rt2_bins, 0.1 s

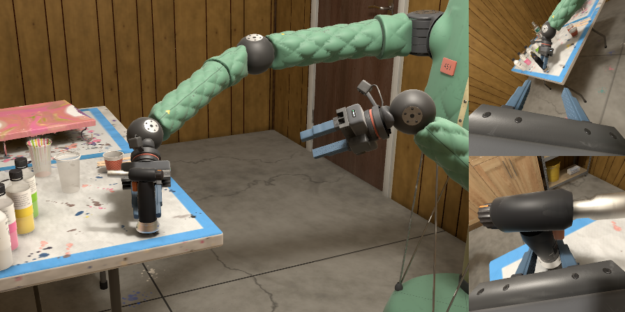R 1068 56 53, 23 76 -61, 96 -29 0, 38. L 758 236 224, 73 -56 -39, -63 -32 -71, 62. Camera 1388 1269 629, -38 -86 -34, -92 40 0

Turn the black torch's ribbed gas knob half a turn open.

0 125 128 128 128 128 128 255 143 117 119 147 105 121 140
